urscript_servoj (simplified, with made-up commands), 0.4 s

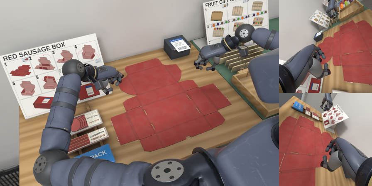R joints 74 55 -78 93 109 -52 -38, 563 -180 152, 3 16 -99, 40 90 15, 6, tips 18 31 105, 18 62 106, 6 43 73, -10 41 65, -21 39 59. L joints 58 50 -47 86 98 -69 -39, 587 222 173, 4 -16 -99, -43 89 -16, 9, tips 17 -29 105, 18 -62 106, 6 -43 73, -10 -41 65, -22 -39 58. Torso joints 701. Base. Camera -54 317 832, 65 -20 -74, -34 -94 -4
right: servoj([1.3000, 0.9533, -1.3543, 1.6197, 1.9071, -0.9112, -0.6659])
right: rq_move(238)
right: set_thumb([0.018, 0.031, 0.105])
right: set_index([0.018, 0.062, 0.106])
right: set_middle([0.006, 0.043, 0.073])
right: set_ring([-0.010, 0.041, 0.065])
right: set_little([-0.021, 0.039, 0.059])
left: servoj([1.0165, 0.8670, -0.8241, 1.5028, 1.7132, -1.2122, -0.6893])
left: rq_move(232)
left: set_thumb([0.017, -0.029, 0.105])
left: set_index([0.018, -0.062, 0.106])
left: set_middle([0.006, -0.043, 0.073])
left: set_ring([-0.010, -0.041, 0.065])
left: set_little([-0.022, -0.039, 0.058])
set_torso([0.701])
set_base([0.000, 0.000, 0.0000])

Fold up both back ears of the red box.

right: servoj([1.2280, 0.7793, -1.2673, 1.2208, 2.1019, -1.1744, -1.2092])
right: rq_move(224)
right: set_thumb([0.018, 0.028, 0.106])
right: set_index([0.018, 0.066, 0.107])
right: set_middle([0.006, 0.043, 0.074])
right: set_ring([-0.010, 0.041, 0.066])
right: set_little([-0.021, 0.039, 0.060])
left: servoj([1.0054, 0.7104, -0.8336, 1.2554, 1.7992, -1.3325, -1.0811])
left: rq_move(224)
left: set_thumb([0.017, -0.027, 0.106])
left: set_index([0.017, -0.066, 0.108])
left: set_middle([0.006, -0.044, 0.075])
left: set_ring([-0.010, -0.041, 0.066])
left: set_little([-0.022, -0.039, 0.060])
set_base([0.000, 0.000, -0.0001])
